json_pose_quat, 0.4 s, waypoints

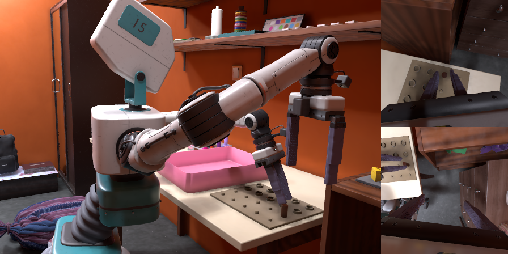R 390 -470 246, 0 0 -100, 0 -100 0, 128. L 500 -224 69, 24 -35 -91, -82 -57 0, 35. Base. Camera -87 -1075 463, 30 94 -17, 95 -30 2
{"right": {"position": [0.390, -0.470, 0.246], "rotation": [0.000, 1.000, -0.001, 0.000], "gripper": 0.128}, "left": {"position": [0.500, -0.224, 0.069], "rotation": [0.101, 0.866, -0.451, 0.192], "gripper": 0.035}, "base": [0.000, 0.000, 0.000]}

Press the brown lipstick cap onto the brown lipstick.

{"right": {"position": [0.389, -0.470, 0.246]}, "left": {"position": [0.500, -0.224, 0.065], "rotation": [0.102, 0.866, -0.450, 0.194]}, "base": [-0.001, 0.000, 0.000]}
